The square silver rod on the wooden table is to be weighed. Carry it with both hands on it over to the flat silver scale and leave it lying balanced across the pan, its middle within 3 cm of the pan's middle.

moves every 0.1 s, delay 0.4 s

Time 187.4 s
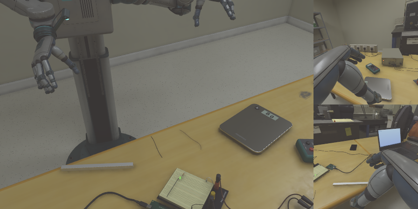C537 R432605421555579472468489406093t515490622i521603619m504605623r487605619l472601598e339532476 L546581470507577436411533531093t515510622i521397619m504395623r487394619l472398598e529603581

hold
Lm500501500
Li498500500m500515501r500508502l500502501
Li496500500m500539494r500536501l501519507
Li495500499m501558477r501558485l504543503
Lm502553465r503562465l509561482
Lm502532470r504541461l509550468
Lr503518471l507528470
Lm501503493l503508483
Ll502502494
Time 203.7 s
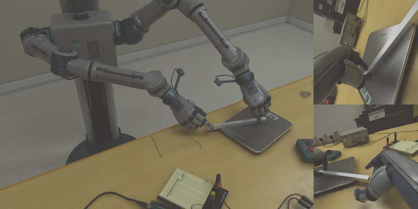C537 R541653431580560505514490401036t515510622i515585623m506536587r491531578l482533570e413617468 L591659436543590498486509599000t517461621i516438622m507468570r492471564l483469556e518580517

R469476511 L506503498t501485494i502516496
R472482510 Lt501490496i502510497
R477488509e477490494 Lt501493497i501506498
R483492507
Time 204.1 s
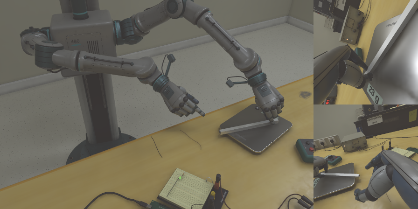C537 R530640434580560505514490401036t515510622i515585623m506536587r491531578l482533570e401605462 L600659433543590498486509599000t517461622i516438622m507468570r492471564l483469556e522586515

R491497504 Lt500493498m500500501
Lt500494498i501508499
Lr500499499
Lt500493497i501509498
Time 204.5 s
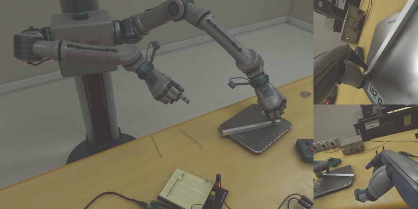C537 R519632439580560505514490401036t515510622i515585623m506536587r491531578l482533570e390599460 L601659433543590497486509599000t517461622i516437622m507468570r492471564l483469556e522587514

Lt500494498
Li501508498l500500502
Lt500497499i500504499r500500499l500500501
L500500500t500499500i500499500r500501500l500500499
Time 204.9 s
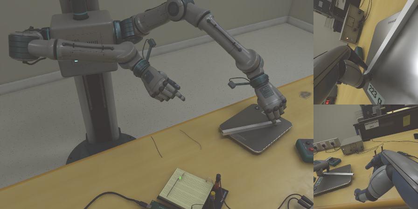C537 R518632439580560505514490401036t515510622i515585623m506536587r491531578l482533570e390599460 L600659433543590497486509599000t517461622i516437622m507468571r492471564l483469556e522587514

Lt500502500i500498500r500501500l500500499
Lt500505500i499496501r500500499
L500499500t500515500i500491501m500499503r500500503l500500504
Lt499530499i499478500m500499507
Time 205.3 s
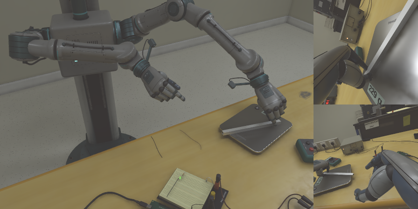C537 R518632439580560506514490401036t515510622i515585623m506536587r491531578l482533570e390599460 L600659433543590497486509599000t517461622i516437622m507468571r492471564l483469557e522587514

L501496500t499530500i500482500m500499506r499499509l500499507
L502491500t499523499i500489499m499498510r499499506l500499509
L502482502t499508500m499498508l500499506
L500473505t500498500m499497508r500499503
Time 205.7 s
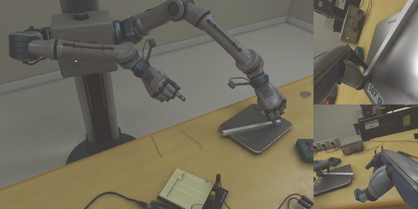C537 R518632439580560506514490401036t515510622i515585623m506536587r491531578l482533570e390599460 L600659433543590497486509599005t516469622i515430623m507467572r492471566l482469558e522587515

L497467510m500498505r500499503l500499502
L493462515r500499503l500499502
L489462519r500499503l500499502
L486467522l500500504
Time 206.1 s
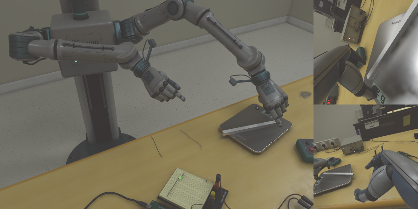C537 R518632439580560506514490401036t515510622i515585623m506536587r491531578l482533570e390599460 L601654433543590497486509599039t515494622i515415622m506465583r491470573l482468565e521584516

L486476521
L487484517
L491492511
L496497505
